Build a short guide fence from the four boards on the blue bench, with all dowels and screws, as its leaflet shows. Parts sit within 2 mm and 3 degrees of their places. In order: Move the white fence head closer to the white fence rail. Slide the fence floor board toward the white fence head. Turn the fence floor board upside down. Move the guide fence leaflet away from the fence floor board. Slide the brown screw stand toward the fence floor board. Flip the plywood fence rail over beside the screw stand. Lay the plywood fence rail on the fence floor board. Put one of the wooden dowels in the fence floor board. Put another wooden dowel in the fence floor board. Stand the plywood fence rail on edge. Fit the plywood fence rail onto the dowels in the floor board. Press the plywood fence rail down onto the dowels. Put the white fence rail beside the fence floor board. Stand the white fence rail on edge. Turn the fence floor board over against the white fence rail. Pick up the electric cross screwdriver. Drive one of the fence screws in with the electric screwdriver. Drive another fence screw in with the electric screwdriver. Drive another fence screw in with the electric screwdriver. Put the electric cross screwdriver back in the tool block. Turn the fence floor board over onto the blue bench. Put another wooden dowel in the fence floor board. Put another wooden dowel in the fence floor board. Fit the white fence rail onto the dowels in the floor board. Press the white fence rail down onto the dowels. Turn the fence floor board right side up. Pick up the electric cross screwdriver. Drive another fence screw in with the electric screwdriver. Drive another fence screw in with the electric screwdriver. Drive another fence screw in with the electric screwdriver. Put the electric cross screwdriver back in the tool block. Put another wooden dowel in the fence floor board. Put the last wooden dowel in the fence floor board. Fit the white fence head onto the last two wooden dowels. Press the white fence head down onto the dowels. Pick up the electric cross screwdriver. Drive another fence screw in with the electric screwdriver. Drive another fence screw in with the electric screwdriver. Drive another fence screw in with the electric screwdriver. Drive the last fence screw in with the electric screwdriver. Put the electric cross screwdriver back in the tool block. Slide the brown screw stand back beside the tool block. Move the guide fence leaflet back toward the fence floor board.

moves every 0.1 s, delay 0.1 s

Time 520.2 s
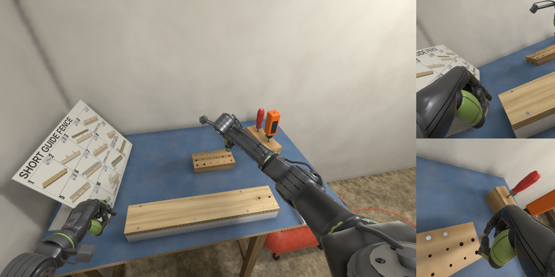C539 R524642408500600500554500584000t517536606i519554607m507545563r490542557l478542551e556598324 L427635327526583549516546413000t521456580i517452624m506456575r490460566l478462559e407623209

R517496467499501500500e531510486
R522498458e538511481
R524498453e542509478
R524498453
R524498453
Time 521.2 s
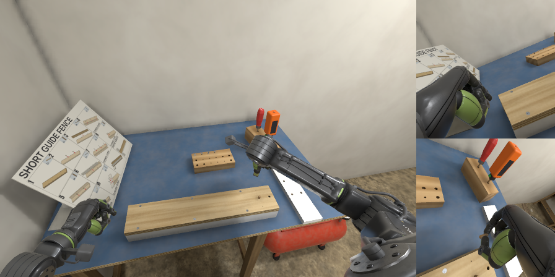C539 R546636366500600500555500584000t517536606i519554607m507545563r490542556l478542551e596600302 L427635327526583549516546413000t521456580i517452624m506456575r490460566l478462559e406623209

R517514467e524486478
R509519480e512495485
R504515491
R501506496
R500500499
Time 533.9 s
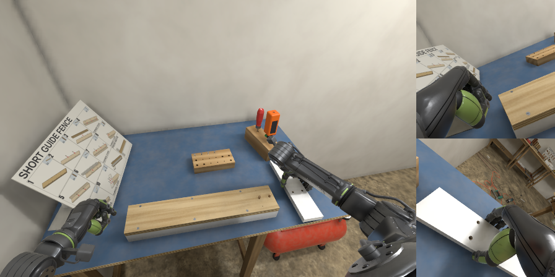C539 R582655370499600499598501520063t516508625i521586625m504586625r488586622l472581609e596601300 L427635327526583549516546413000t521456580i517452624m506456575r490460566l478462559e406623209

R493454499e503485510
R481463502e493492515
R469477504500501500500e488489522
R461488497t504562474r500491499e494475525
R461492485e501464523
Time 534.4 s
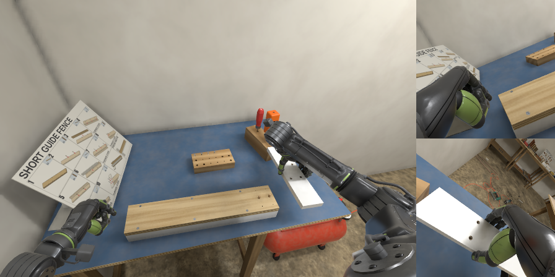C539 R573637372499600500598501520063t516508625i521586625m504586625r488586622l472581609e595595307 L427635327526583549516546413000t521456580i517452624m506456575r490460566l478462559e406623209

R463496472500501500500e502465518
R467498464e500468515
R469499461e496474514
R470501463499501501500e492480514
R478505474e491489511
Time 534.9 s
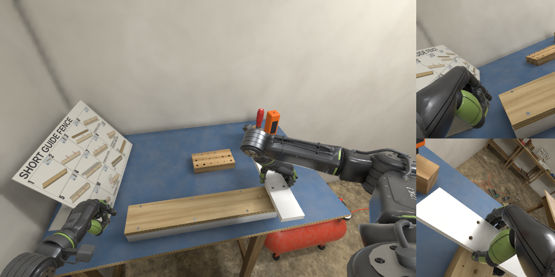C539 R554636358500600501598500519063t516508625i520586625m504586625r487586622l472581609e595578317 L427635327526583549516546413000t521456580i517452624m506456575r490460566l478462559e406623209

R490508488t503562474e494498505
R497507496e498502501
R500502498
hold
hold
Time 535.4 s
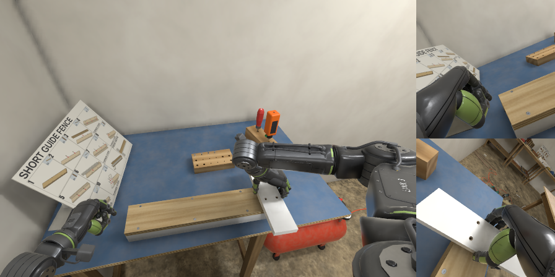C539 R549639351500600500598500518063t515508625i520586625m504586625r487586622l472581609e592576319 L427635327526583549516546413000t521456580i517452624m506456575r490460566l478462559e406623209

hold
hold
R499502500
R498506500500499500500
R498506500
R499505499500499500500
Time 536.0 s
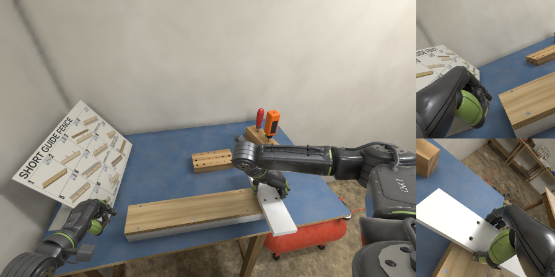C539 R548641352500600499598501519063t515508625i520586625m504586625r487586621l472581609e592577319 L427635327526583549516546413000t521456580i517452624m506456575r490460566l478462559e406623209

R499504499
R499503499
R500503499
R500505499
R500505499
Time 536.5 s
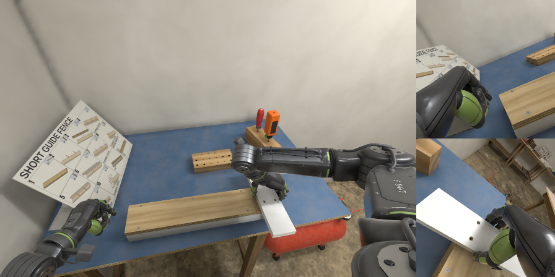C539 R548643352500600500598501519063t514508625i520586625m504586625r487586621l472581609e591578320 L427635328526583549516546413000t521456580i517452624m506456575r490460566l478462559e407623209

hold
hold
R500506499
R500509499
R500510499
R500511499
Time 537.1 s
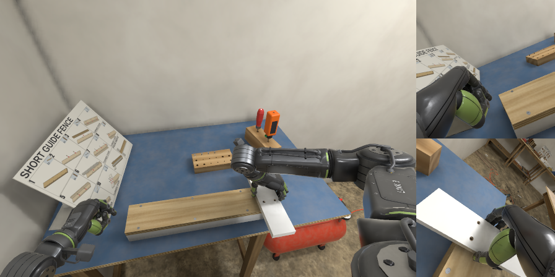C539 R548644353500600500598500519063t514508625i520586625m504586625r487586621l472581609e591578320 L427635328526583549516546413000t521456580i517452624m506456575r490460566l478462559e407623210

R500511499t508563474i500463492
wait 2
R500507499
R500504499
R500501499
R500499499500500500500t504550485i500472495m500485497r501493500
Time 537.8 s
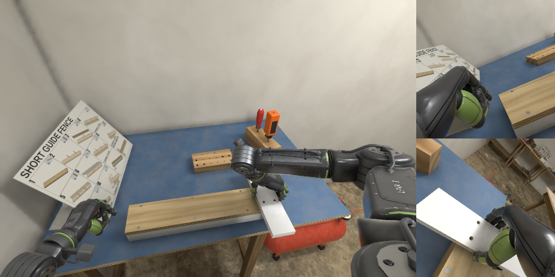C539 R548644353500600500598500519063t515508625i521586625m504586625r487586621l472581609e591578320 L427635328526583549516546413000t521456580i517452624m506456575r490460566l478462559e407623210

R500499499t501518499i500490500m500495500r500498500
Rt500499500i500501500m500501500r500501500l500501500
Rt500497499i500503500m500503500r500503500l500504500
Rt500496499i500505500m500505500r500505500l500506500
Rt500483498i500516500m500517500r500516500l501512498
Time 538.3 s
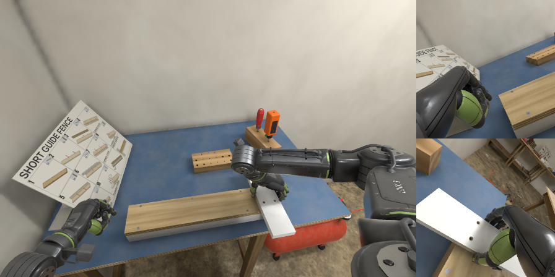C539 R548644352500600500598501519068t515505624i521588625m503588625r487588621l472583609e591578319 L427635328526583549516546413000t521456580i517452624m506456575r490460566l478462559e406623209

Rt500486499i500512500m501514500r500512500l501511498
Rt500493500i500505500m501506500r500505500
R500497499t500503501i500494500m500495500r500497500l500504499
R500492499t500505501i500500499m500494500
R500485499t500504501i500500499
